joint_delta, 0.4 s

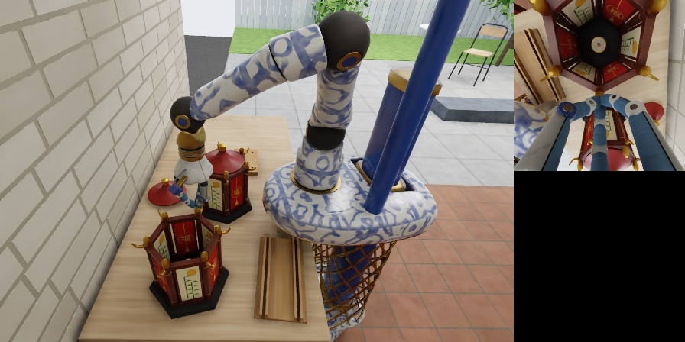R joints -73 33 -70 119 38 55 37, 427 107 238, 1 -1 -100, 57 -82 1, 0, tips 0 -5 147, 9 5 147, -7 6 148. Torso joints 592. Base. Camera 387 682 765, -16 -79 -60, -99 16 4

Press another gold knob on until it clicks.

R514513518502511491493500t500502499i496497498m504497497 B500500500
